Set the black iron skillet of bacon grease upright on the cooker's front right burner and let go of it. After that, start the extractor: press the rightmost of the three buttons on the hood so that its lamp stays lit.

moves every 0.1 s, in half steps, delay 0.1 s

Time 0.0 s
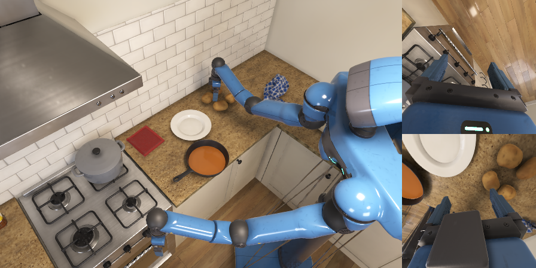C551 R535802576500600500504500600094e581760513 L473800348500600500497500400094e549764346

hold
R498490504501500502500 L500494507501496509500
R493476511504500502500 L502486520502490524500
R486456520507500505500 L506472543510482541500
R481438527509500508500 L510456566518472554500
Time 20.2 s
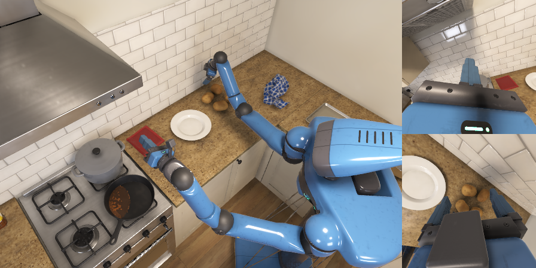C551 R519781597470586541510460591094e573783524 L454706413431500573563550559000e534777362

R500454500e500454500 L500454500e500456500
R500454500e500454500 L500454500e500456500
R500456500e500456500 L500456500e500458500
R500456500e500456500 L502456499e500458500
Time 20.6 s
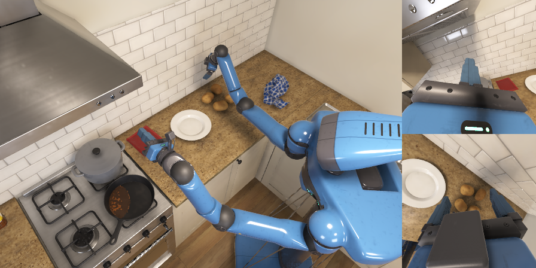C551 R519771597470586541510460591094e573773524 L454697413431500573563550559000e534767362

R502452499e500454500 L502452499e500454500
R502454499e500454500 L502454499e500456500
R502454499e500454500 L502454499e500456500
R500454500e500454500 L500454500e500456500
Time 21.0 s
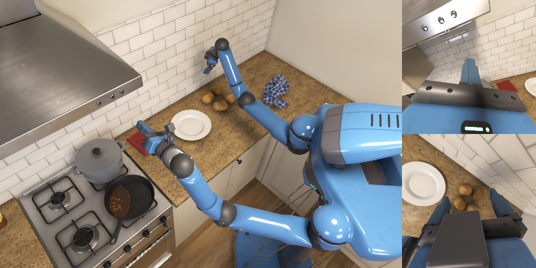C551 R519761597470586541510460591094e573763524 L454687413431500573563550559000e534757362

R500454500e500454500 L500454500e500456500
R500456500e500456500 L500456500e500458500
R502454499e500456500 L502454499e500456500
R502454499e500454500 L502454499e500456500
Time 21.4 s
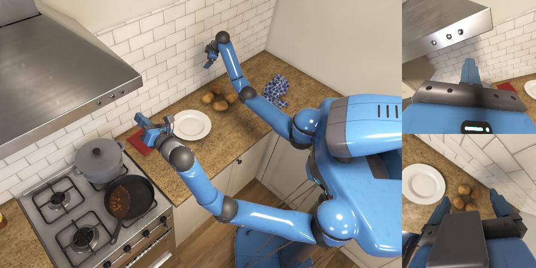C551 R519751597470586541510460591094e573753524 L454677413431500573563550559000e534747362

R502458499e500456500 L502456499e500458500
R500464500e500462500 L500464500e500466500
R500472500e500470500 L500472500e500474500
R500480500 L500480500
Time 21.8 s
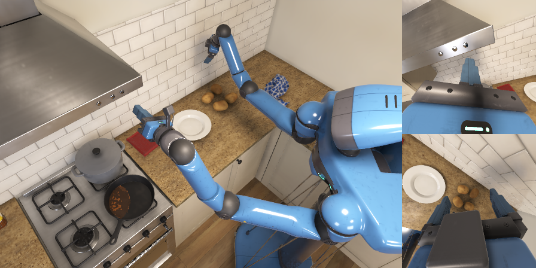C551 R519742597470586541510460591094e573744524 L454668413431500573563550559000e534737362

R500490500 L500488500
L500496500
hold
hold
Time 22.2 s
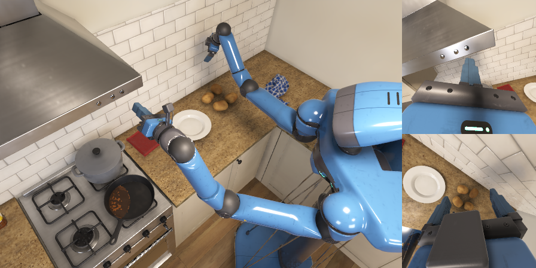C551 R519741597470586541510460591094e573742524 L454666413431500573563550559000e534735362

hold
L481488515
L462480534
L456480544
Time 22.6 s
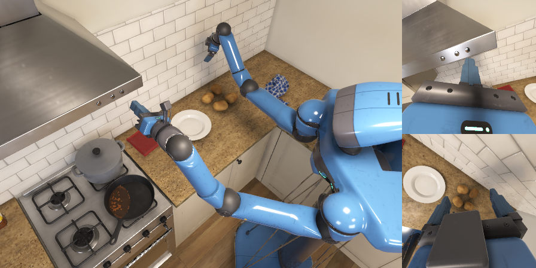C551 R519741597470586541510460591094e573742524 L451665415432500573563550559000e534733362

L458488543
L466494533
L476496523
L484498516
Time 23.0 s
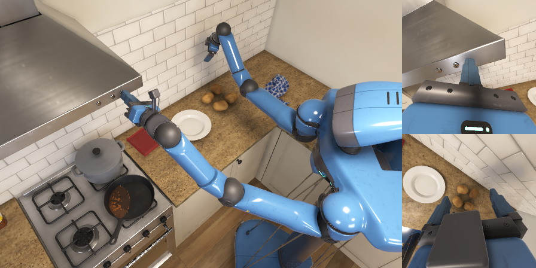C551 R519741598470586541510460591094e573742524 L443663423432501573563550559000e536721366

L490498510
L491498508
hold
hold
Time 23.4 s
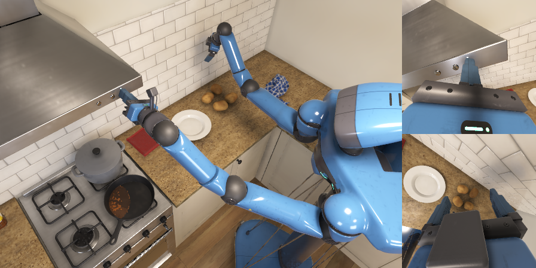C551 R520740597470586541510460591094e573742524 L442662424432501573564550559000e537718367

hold
L502498496
R497502502 L515498482501498502540
L535500464500500500540
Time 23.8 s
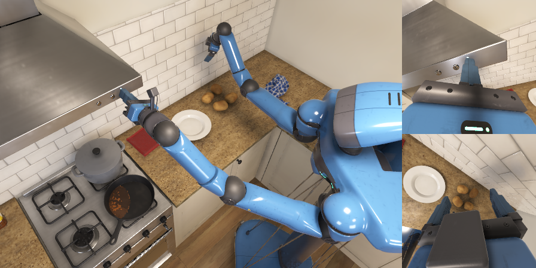C551 R520740597470586541510460591094e573741524 L443662424432500573563550559000e537719367

L551500445502500499540
R503496498 L565498432502500499540
L566498430500500500540
R503496498 L555498443500500500540
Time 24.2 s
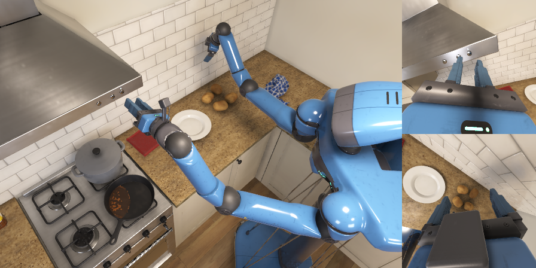C551 R519741597470586541510460591094e573741524 L455662410431500573563550560045e534732360

L540500461500502500540
L521502484500502500535
R499502503 L505500497
hold
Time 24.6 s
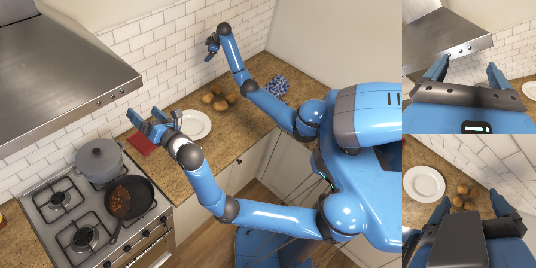C551 R519741597470586541510460591094e573741524 L461662404431500573563550560094e533736357

hold
hold
hold
L502498496
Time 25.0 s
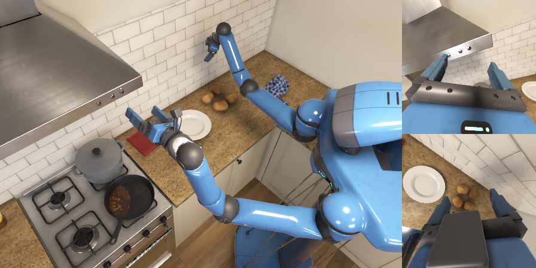C551 R519741597470586541510460591094e573742524 L461662405432500573563550559094e533735357

L502498496
hold
hold
hold
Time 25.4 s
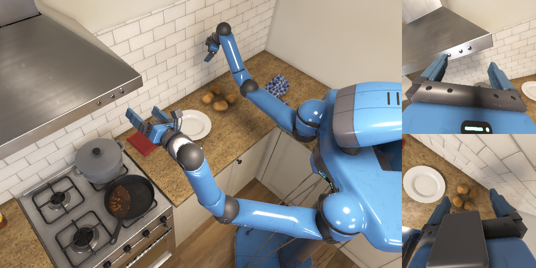C551 R519741597470586541510460591094e573742524 L461662404432500573563550559094e533735356

R500498500 L502498499
hold
hold
hold
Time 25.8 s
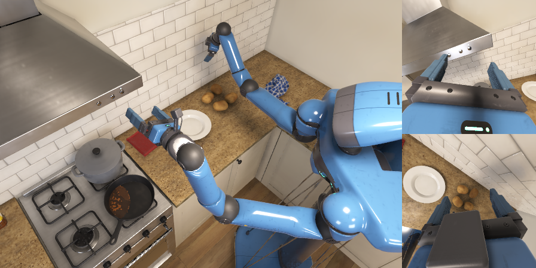C551 R519741597470586541510460591094e573741524 L461662404432500573563550559094e533735356

hold
hold
hold
hold
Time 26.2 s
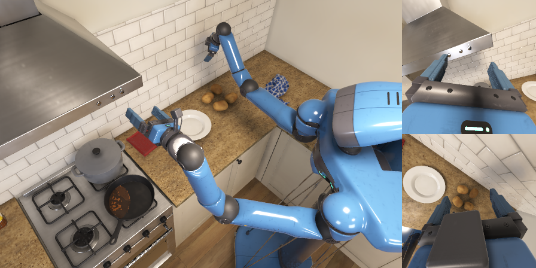C551 R519741597470586541510460591094e573741524 L461662404432500573563550559094e533735356

hold
hold
hold
hold
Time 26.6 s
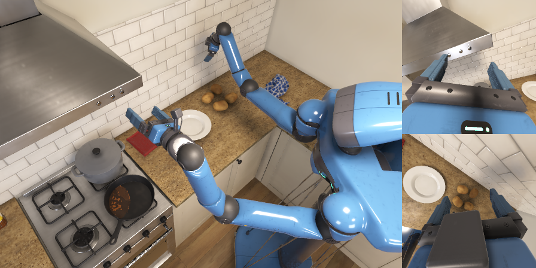C551 R519741597470586541510460591094e573741524 L461662404432500573563550559094e533735356

hold
hold
hold
hold
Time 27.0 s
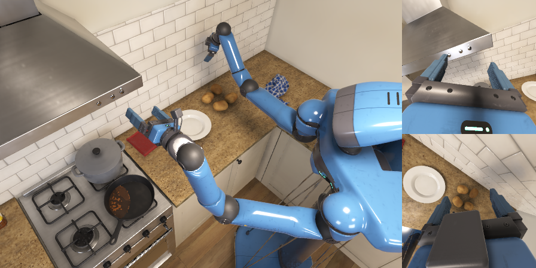C551 R519741597470586541510460591094e573741524 L461662404432500573563550559094e533735356

done
